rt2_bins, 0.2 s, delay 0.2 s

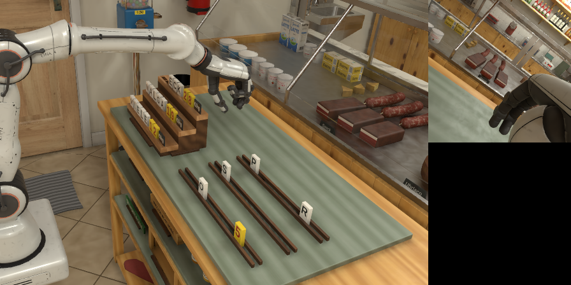R 725 27 197, 23 0 -97, 97 1 23, 24, tips 21 44 177, 34 89 178, 9 89 178, -14 57 94, -30 56 85. Base. Camera 86 -1033 784, 42 75 -51, 89 -45 6

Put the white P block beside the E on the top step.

0 136 95 112 128 127 129 210 128 128 128 128 128 128 128 128 128 128 128 128 128 128 128 128 128 128
